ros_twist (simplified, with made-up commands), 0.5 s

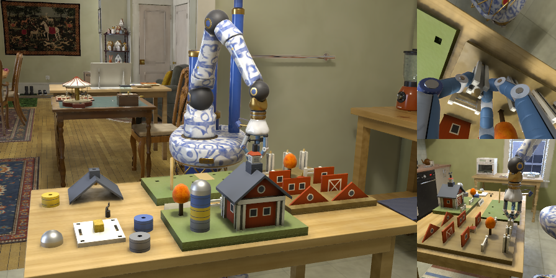R 321 229 62, 0 0 -100, -36 93 0, 10, tips 0 -27 145, 5 4 145, -5 3 145. Base. Camera 2021 96 488, -98 -3 -21, -3 100 2

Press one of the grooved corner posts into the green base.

twist: {linear: {x: 0.078, y: -0.060, z: 0.060}, angular: {x: 0.00, y: 0.00, z: 0.03}}
gripper: {position: 0.024}
thumb: {thumb_x: 0.000, thumb_y: -0.010, thumb_z: 0.008}
index: {index_x: 0.009, index_y: 0.004, index_z: 0.015}
middle: {middle_x: -0.009, middle_y: 0.004, middle_z: 0.015}
cmd_vel: {linear: {x: 0.000, y: 0.000}, angular: {z: 0.000}}
